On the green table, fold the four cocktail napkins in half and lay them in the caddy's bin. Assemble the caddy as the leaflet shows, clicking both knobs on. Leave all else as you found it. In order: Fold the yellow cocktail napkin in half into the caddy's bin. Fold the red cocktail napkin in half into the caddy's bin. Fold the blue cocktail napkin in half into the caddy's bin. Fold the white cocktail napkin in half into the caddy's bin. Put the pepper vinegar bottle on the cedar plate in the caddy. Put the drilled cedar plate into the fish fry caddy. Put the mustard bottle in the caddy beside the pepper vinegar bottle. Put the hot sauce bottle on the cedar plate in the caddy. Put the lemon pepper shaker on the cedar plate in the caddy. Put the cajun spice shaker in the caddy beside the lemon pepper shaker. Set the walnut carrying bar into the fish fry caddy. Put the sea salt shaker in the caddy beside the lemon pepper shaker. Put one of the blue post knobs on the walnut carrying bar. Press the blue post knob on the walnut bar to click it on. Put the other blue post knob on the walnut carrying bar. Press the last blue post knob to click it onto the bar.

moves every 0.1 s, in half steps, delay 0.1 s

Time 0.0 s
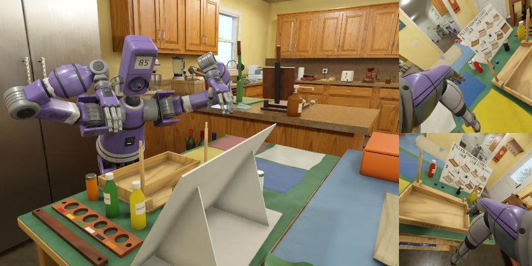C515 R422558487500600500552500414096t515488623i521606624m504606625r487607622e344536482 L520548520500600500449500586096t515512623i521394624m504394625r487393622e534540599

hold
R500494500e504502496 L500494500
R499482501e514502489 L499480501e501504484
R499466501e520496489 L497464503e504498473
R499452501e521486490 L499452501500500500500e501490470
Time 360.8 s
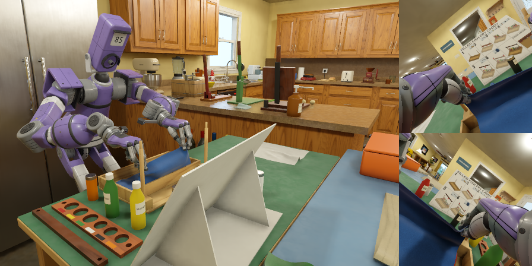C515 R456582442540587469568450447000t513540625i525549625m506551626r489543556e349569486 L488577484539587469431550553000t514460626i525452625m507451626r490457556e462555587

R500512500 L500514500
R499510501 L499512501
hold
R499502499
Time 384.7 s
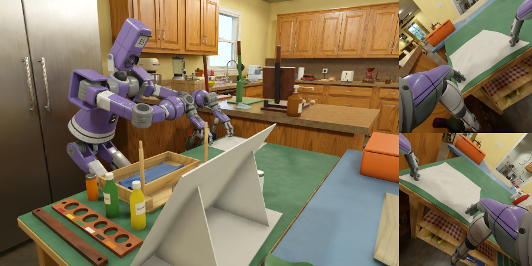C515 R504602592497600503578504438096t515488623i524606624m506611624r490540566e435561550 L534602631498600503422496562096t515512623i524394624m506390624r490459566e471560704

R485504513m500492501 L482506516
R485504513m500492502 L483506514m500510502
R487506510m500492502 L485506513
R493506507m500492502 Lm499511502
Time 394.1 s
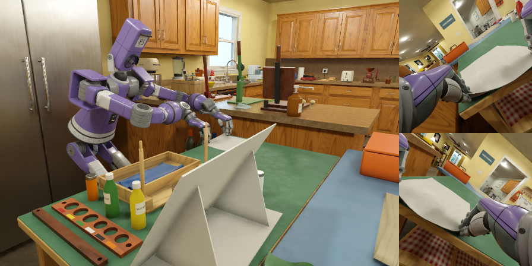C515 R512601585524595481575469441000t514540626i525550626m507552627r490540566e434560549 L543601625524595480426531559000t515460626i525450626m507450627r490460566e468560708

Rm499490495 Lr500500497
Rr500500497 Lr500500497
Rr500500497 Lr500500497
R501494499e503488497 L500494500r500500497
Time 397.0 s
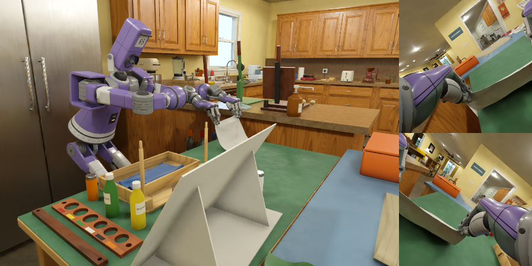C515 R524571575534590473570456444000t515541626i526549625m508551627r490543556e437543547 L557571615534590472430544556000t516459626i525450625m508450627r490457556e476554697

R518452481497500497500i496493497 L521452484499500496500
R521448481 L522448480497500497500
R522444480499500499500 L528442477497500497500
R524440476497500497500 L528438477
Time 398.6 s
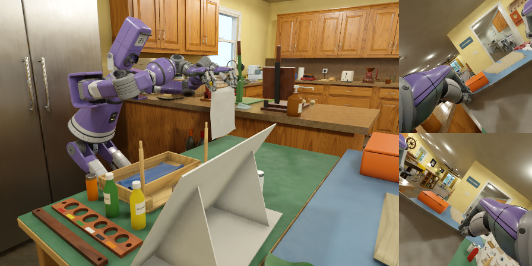C515 R513528548545584471571446454000t514541626i525549625m507551627r490543556e420525522 L542529592545584471429554546000t515459626i524450625m508451627r490457556e484540679

R433496434500494500500e423506435 L423494441500494500500
R437494435500494500500 L427496443500494500500
R440496438500494500500 L432496447499494499500
R446504441500494500500 L437506450500494500500
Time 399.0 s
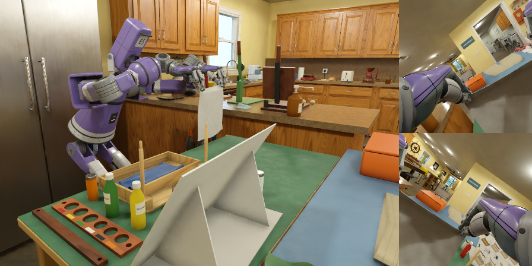C515 R500527535547584472572446458000t514541626i525549625m507551627r490543556e404527510 L526527580547584472427555542000t515459626i524450625m508451627r490457556e486538669

R449500444500494500500 L443500449
R454500447 L449500452503496500500
R457500449500496500500 L452500455
R461500454 L456498459501496501500
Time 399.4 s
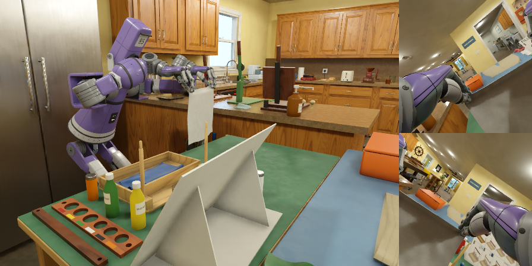C515 R490527524548584474574445460000t514541626i525549625m507551627r490543556e390530503 L514528570549584474426555539000t515459626i524450625m508451627r490457556e485536657

R464500456499496501500 L457500461e495486456
R467500459e446500486 L463500463500496500500
R470500462500498500500e449498489 L466500463
R471498463500498500500 L469500466500498500500
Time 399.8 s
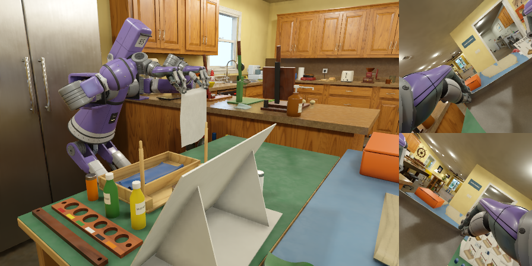C515 R482527515549584475575445462000t514541626i525549625m507551627r490543556e379531500 L506527562549584475425555538000t515459626i524450626m508451627r490457556e484534647

R476500468 L473500470500498500500
R476500470500498500500 L476500473
R479500473 L476500473500498500500
R479500473500498500500 L476500476500498500500
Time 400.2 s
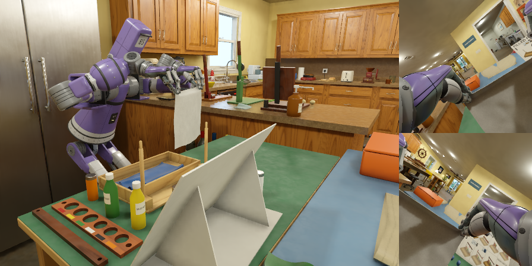C515 R477527509549584476575445464000t514541626i525549625m507551627r490543556e371532499 L500527556549584476425555537000t515459626i524450626m508451627r490457556e482533640

R483500475501498501500 L480500478500498500500
R489500483 L489500486
R497500494500498500500
R500500500
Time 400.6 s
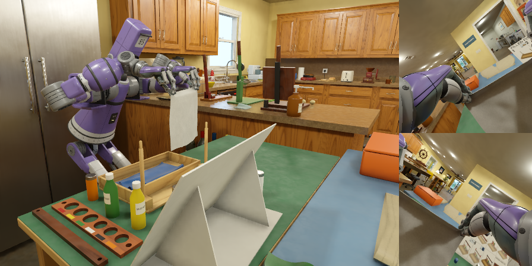C515 R474527504549584477576446464000t514541626i525549625m507551627r490543556e368532499 L497527552549584477424555536000t515459626i524450626m508451627r490457556e481532636

hold
hold
hold
hold
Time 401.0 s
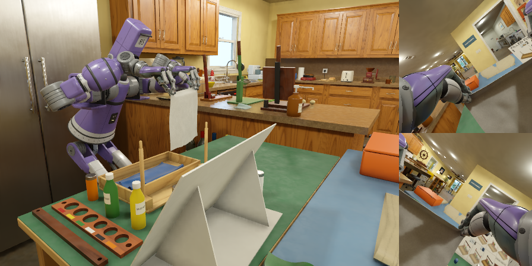C515 R474527505549584477576446465000t514541626i525549625m507551627r490543556e368532499 L497527552549584477424555536000t515459626i524450626m508451627r490457556e481532636

B500499499
B500495493
B501487484
B501479474
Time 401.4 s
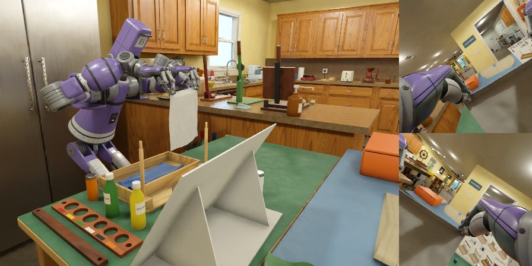C515 R473527503549584476576446464000t514541626i525549625m507551627r490543556e364532497 L496527550549584476425555537000t515459626i524450626m508451627r490457556e480532632

B501472466
B501468461
B502466459
B502468460
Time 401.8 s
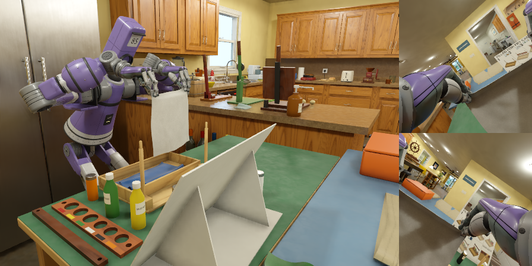C515 R454527482546584471572446456000t514541626i525549625m507551627r490543556e345532487 L482527526546584471429555544000t515459626i524450625m508451627r490457556e474532608

B501471464
L501500504 B501476469
B501482477
B500491488
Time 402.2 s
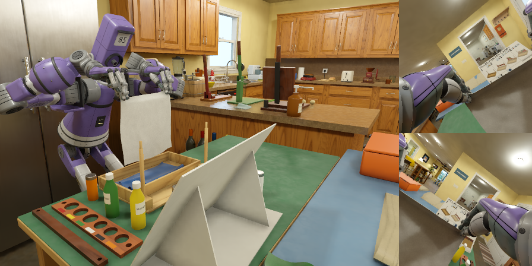C515 R434527463543584467567446449000t514541626i525549625m507551627r490543556e328532480 L466527505544584467433555551000t515459626i524450625m508451627r490457556e468532589

hold
hold
hold
hold
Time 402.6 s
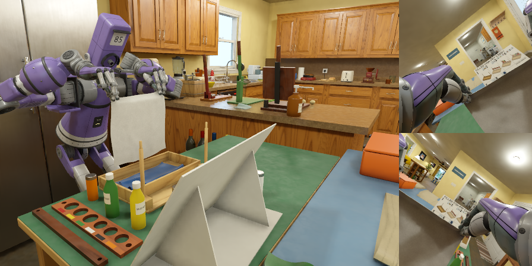C515 R432527462543584466566446449000t514541626i525549625m507551627r490543556e327532480 L465527503543584466434555552000t515459626i524450625m508451627r490457556e467532588

hold
hold
hold
L500500500
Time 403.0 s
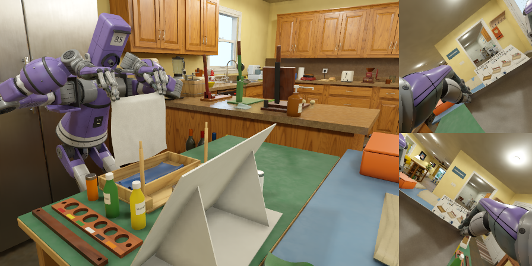C515 R432527462543584466566446449000t514541626i525549625m507551627r490543556e327532480 L464527503543584466434555552000t515459626i524450625m508451627r490457556e467532588

hold
hold
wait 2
R499504501 L499504501
R496510501 L497510500
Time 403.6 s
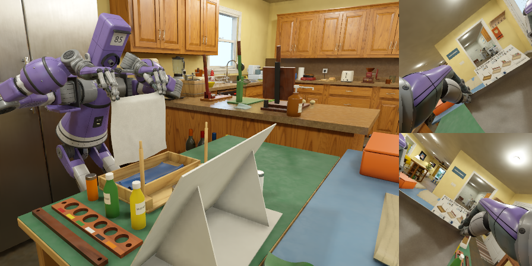C515 R432527462543584466566446449000t514541626i525549625m507551627r490543556e327532480 L464528503543584466434555552000t515459626i524450625m508451627r490457556e467532588

R496512501 L496512501
R496512501 L496512501
R496512501 L496512501
R496514501 L496514501
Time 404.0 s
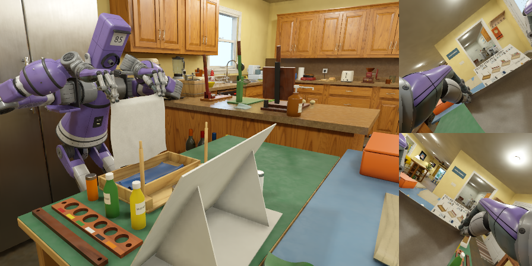C515 R431530462543584466566446449000t514541626i525549625m507551627r490543556e325533480 L463530503543584466434555552000t515459626i524450625m508451627r490457556e467534588

R496514501 L496514501
R496514501 L496516501
R496516501 L497516503
R494516503501500501500 L496518504501500501500
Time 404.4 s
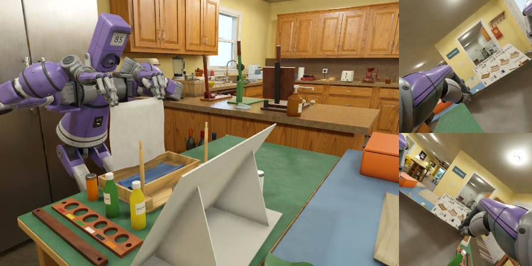C515 R430533462543584466566446449000t514541626i525549625m507551627r490543556e323534480 L463533503543584466434555552000t515459626i524450625m508451627r490457556e467536589

R496518504 L496518504
R496518504501500501500 L496518504
R494522503 L496520504501500501500
R494522503501500501500 L496524504
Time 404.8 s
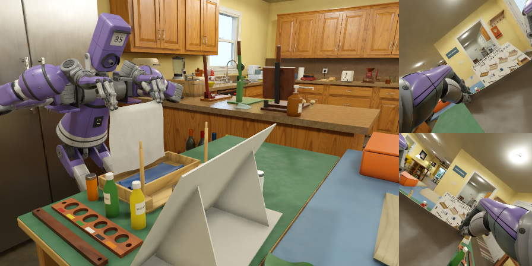C515 R429536463542584467567446448000t514541626i525549625m507551627r490543556e321535481 L462537504542584467434554552000t515459626i524450625m508451627r490457556e468539589

R497524503 L497524503
R500524500 L499526501
R507522493501500501500 L503524497501500501500e503506506
R514518489503500503500 L510522493503500503500
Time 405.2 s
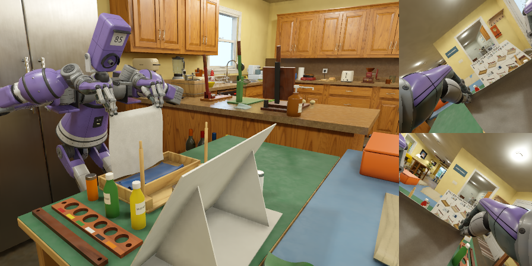C515 R429541463542585468567447448000t514541626i525549625m507551627r490543556e321536481 L461542505542585467433553552000t515459626i524450625m508451627r490457556e468541590

R520518486 L515518487
R520520486 L518520484
R518520484 L520518483501500501500
R520518483 L521520484
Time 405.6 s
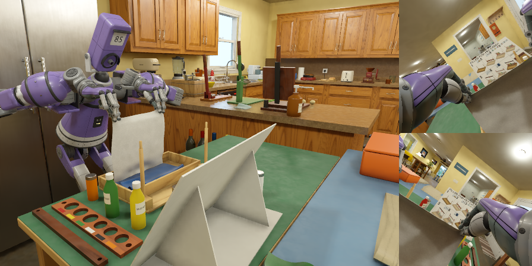C515 R433545460541586469568449447000t514541626i525549625m507551627r490543556e324538480 L464546502541586468433552553000t515459626i524450625m508451627r490457556e468543590

R523520483500500503500 L521520484
R523520483 L523522483500500503500
R521520484501500501500 L523520483
R520522483 L521522484
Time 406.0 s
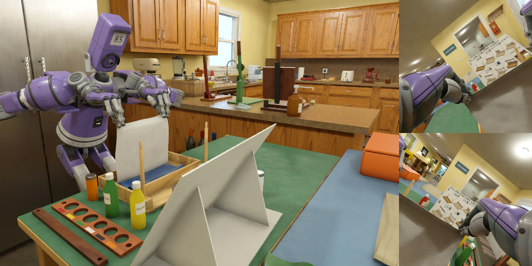C515 R437549457540586469568450447000t514541626i525549625m507551627r490543556e328539480 L469550498539587469432550553000t515459626i524450625m508451627r490457556e468545590

R520526483 L521524484
R518526484 L521526484
R517526486e513504498 L520528486
R517526486 L517526486
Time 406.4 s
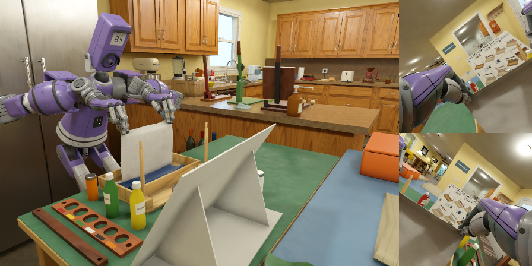C515 R441554454539587470568450447000t514541626i525549625m507551627r490543556e331541479 L473555495539587469432550553000t515459626i524450625m508451627r490457556e467548590

R518526484 L517528486e499506499
R518526484 L520526486
R520524486 L521524487
R518524487 L520524486500500500500
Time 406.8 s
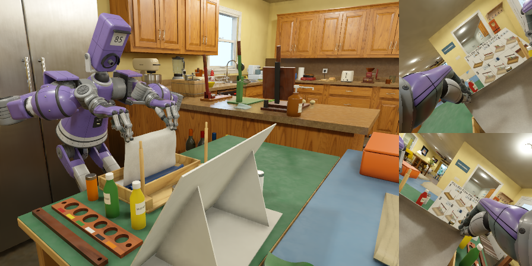C515 R445560451539587469568450447000t514541626i525549625m507551627r490543556e335543479 L477561492539587469432550553000t515459626i524450625m508451627r490457556e467549590

R517520486 L520522486
R517520486 L518520484
R517518486 L517518486
R517520486 L518518487
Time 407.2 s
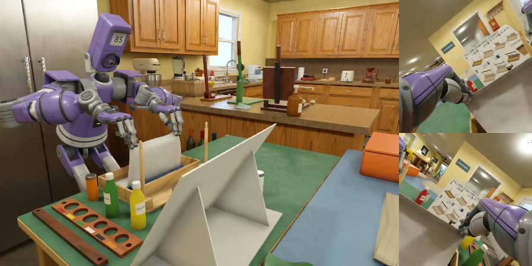C515 R449564448540587469568450447000t514541626i525549625m507551627r490543556e338545479 L481565489539587469432550553000t515459626i524450625m508451627r490457556e466551589

R517518486 L518518487
R517516486 L517516486
R515514487 L515516487
R514514489 L515514490
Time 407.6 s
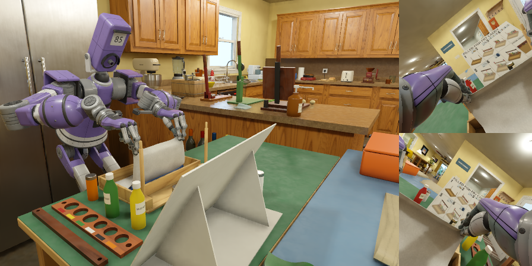C515 R452568445540587470568450447000t514541626i525549625m507551627r490543556e342547479 L484569486539587469432550553000t515459626i524450625m508451627r490457556e464552587

R513514490 L514514491
R513514490 L513514490
R511516491 L511516491
R508516491 L508516491
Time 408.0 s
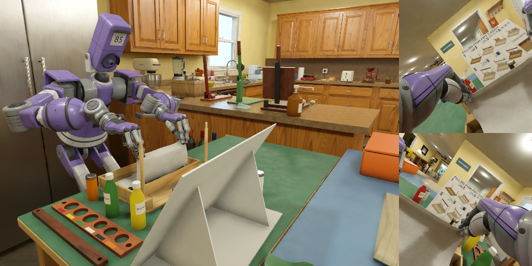C515 R455571443540587470568450447000t514541626i525549625m507551627r490543556e344548479 L487572484539587469432550553000t515459626i524450625m508451627r490457556e463553586

R504514496 L507514496
R503512497 L503514497e500500500
R501512499 L501514501
R500514500e500498500 L501512501
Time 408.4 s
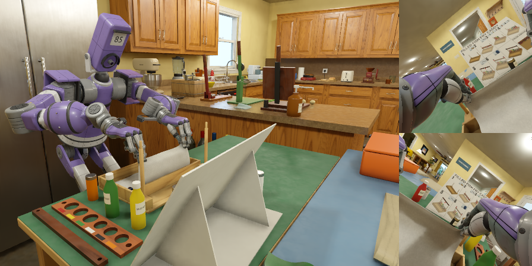C515 R456574442540587469568450447000t514541626i525549625m507551627r490543556e345550479 L488575483539587469432550553000t515459626i524450625m508451627r490457556e463554586

R499514501 L500514500
R497512500 L500514500
R497514500 L499514501
R500512500 L499512501
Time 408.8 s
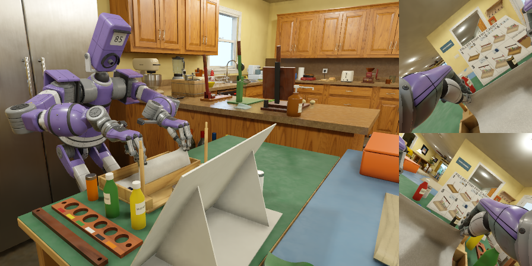C515 R456576442540587469568450447000t514541626i525549625m507551627r490543556e345550480 L488578483539587469432550553000t515459626i524450625m508451627r490457556e463555586

R500508500
hold
hold
hold
R497498503 L497500503
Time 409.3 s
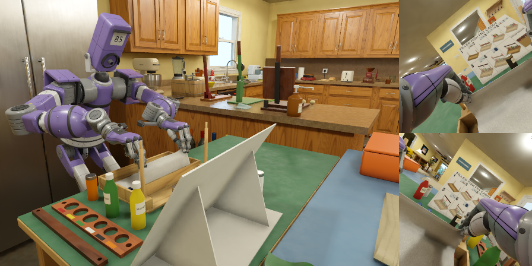C515 R456578442540587469568450447000t514541626i525549625m507551627r490543556e345550480 L488579483539587469432550553000t515459626i524450625m508451627r490457556e463556587

R493498504 L494500506
R490500507 L493500507
R490500507 L492500509
R489500509 L489500509
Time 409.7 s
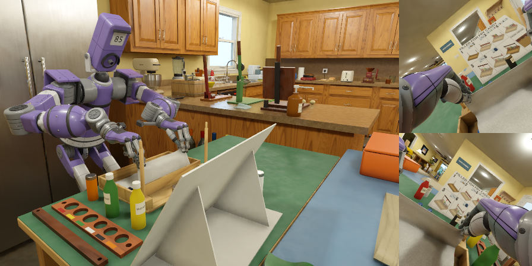C515 R454577443540586469568450447000t514541626i525549625m507551627r490543556e343550480 L486579485539587469432550553000t515459626i524450625m508451627r490457556e463556588

R487500510 L489500509
R485502510 L487500510
R486502511 L487500513
R485502513500500503500 L485502513501500501500
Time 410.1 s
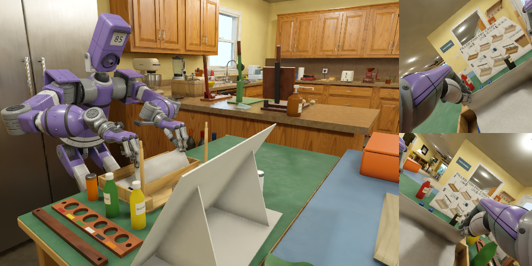C515 R451578446540587469568450447000t514541626i525549625m507551627r490543556e340551480 L484579487539587469432550553000t515459626i524450625m508451627r490457556e464557589

R482504513 L483504514503500503500
R480508514503500503500 L480508514503500503500
R480510514503500503500 L482510516503500503500e506502508
R479512516503500503500 L482512516503500503500
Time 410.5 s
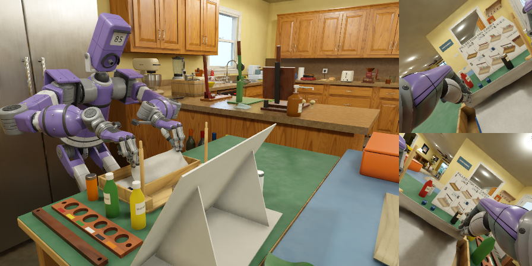C515 R447579449538588470569452446000t514541626i525549625m507551627r490543556e336551480 L480580490538588470431548554000t515459626i524450625m508451627r490457556e464559591

R480512517503500503500 L482512516503500503500
R479512516503500503500 L482514516503500503500
R479512516501500504500 L482512516503500503500
R483514514501500504500 L483512511503500503500
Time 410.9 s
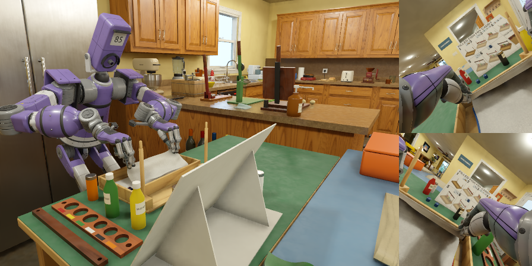C515 R443582452536589472570454446000t514541626i525549625m507551627r490543556e332551480 L476583493536589472430546555000t515459626i524450626m508451627r490457556e465560592

R486514511504500504500 L485514510501500504500
R489514509504500504500 L489514509503500506500
R490514507504500504500 L492512509504500504500
R493516504503500506500 L494512506504500504500
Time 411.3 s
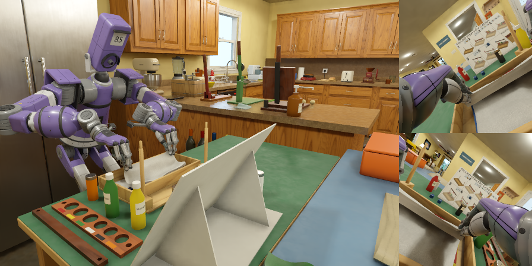C515 R441585454534590474571457444000t514541626i525549625m507551627r490543556e331551481 L473586495534590474429543556000t515459626i524450626m508451627r490457556e465562593

R494514503503500506500 L493512504504500504500
R497514503504500504500 L496510504504500504500
R497512503504500504500e501494499 L497510503504500504500
R499512501e501494499 L499510501
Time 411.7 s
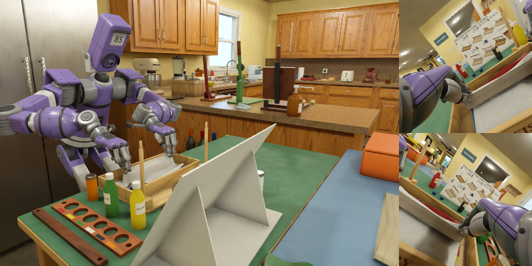C515 R440588455531592476573461443000t514541626i525549625m507551627r490543556e331551480 L472588496531592476427539557000t515459626i524450626m508451627r490457556e464562593

R499508499501500504500 L499508501501500504500
R499506501 L499506501
R500502500
hold
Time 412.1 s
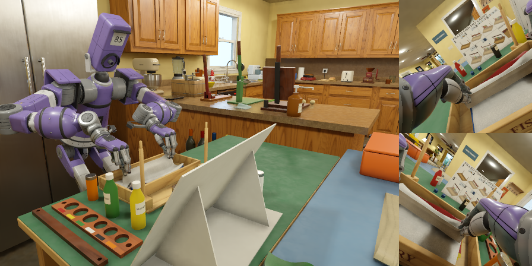C515 R439589455529593477573463443000t514541626i525549625m507551627r490543556e331550480 L472589496529593477427537557000t515459626i524450626m508451627r490457556e464563593

hold
R497500503 L499500501
R494502506501500501500 L496500504501500501500
R492502506503500503500 L494502506503500503500
R490502507504500504500 L492504506504500504500
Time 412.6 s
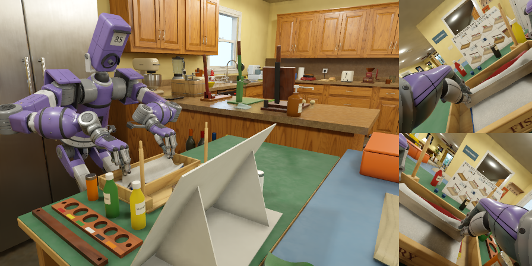C515 R439589456528593477574464443000t514541626i525549625m507551627r490543556e331550480 L471589497529593477426536557000t515459626i524450626m508451627r490457556e464563593

R489504509504500504500 L490504507504500504500e503494500
R487504510504500504500 L489504509504500504500
R487504510504500504500 L492504509504500504500
R489502509504500504500 L493504507504500504500
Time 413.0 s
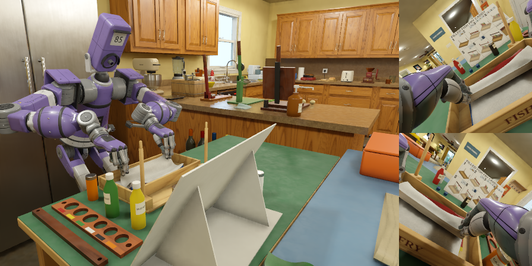C515 R436590458526595480575468442000t514541626i525549625m507551627r490543556e329549480 L469590498526595480425533558000t515459626i524450626m508451627r490457556e465563593

R492502506 L493502504504500504500
R493502504503500503500 L494502503
L497500503501500501500
hold
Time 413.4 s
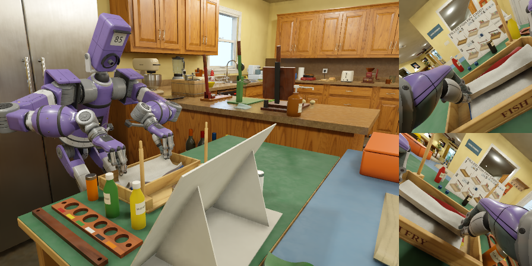C515 R434590459524596482575470441000t514541626i525549625m507551627r490543556e328549481 L468591499524595482425530559000t515459626i524450626m508451627r490457556e464563593

L500500500
R500500500
hold
Lm498508496
Rt501510497i498498499m499496497r500499502 Lt500490497i499503499m498502497r500501502
Rt501496499i500509501m499507498r500499505 Lt500503499i500492501m499491499r500503506
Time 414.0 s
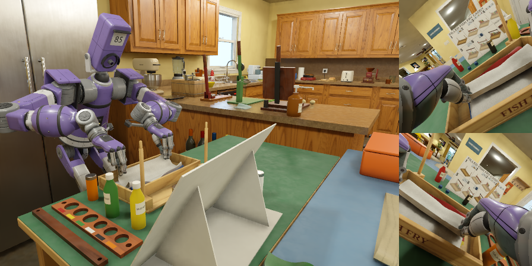C515 R434590459524596482575471441000t514541626i525550626m507552627r490543556e328549481 L468591499523596482425529559000t515459626i525450626m508450627r490457556e464563593

Rt501487499i501515501m499515500r500500507 Lt500512498i500485500m499486498r500502506
Rt500484499i500515500m499514499r500500507 Lt500515498i500485500m499484499r500503507
Rt500488499i499511499r500499505 Li499488499r500501506
Ri499504499m500503499r500498504 Lt500506500i499496499m500495500r500500504
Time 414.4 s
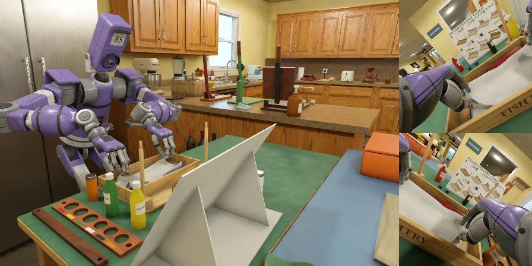C515 R434590459524596482575471441023t515528624i524566626m506566626r490542564e328549481 L468591499523596482425529559022t515472624i524434626m506434625r490461564e464563593

Rt500499500
Lt500500501m500501500
hold
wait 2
R496500496 L504500507
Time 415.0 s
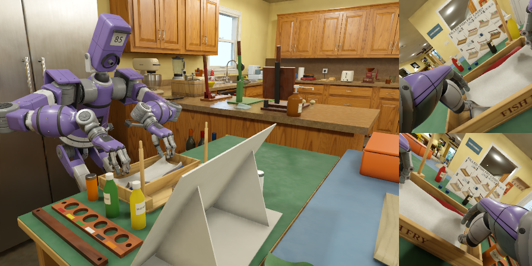C515 R434590459524596482575471441025t515527624i524567625m506567625r490540566e328549481 L468591499523596482425529559024t515473625i524434625m506434625r490460566e464563593

R491498492500500503500 L507500513500500503500
R487496487 L510498518
R484494485500500503500 L510496521501500501500
R483486483 L509486525501500501500
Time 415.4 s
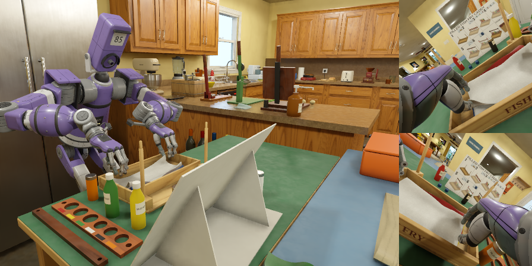C515 R432590457522596482576472441025t515527624i524567625m506567625r490540566e327548481 L469590503522596483424528559024t515473625i524434625m506434625r490460566e466563596

R483478486501498501500 L506476525
R484472493503498503500 L499470521503500503500
R487472499504500504500 L494470517504500504500
R492472503503500506500 L492470514504500504500
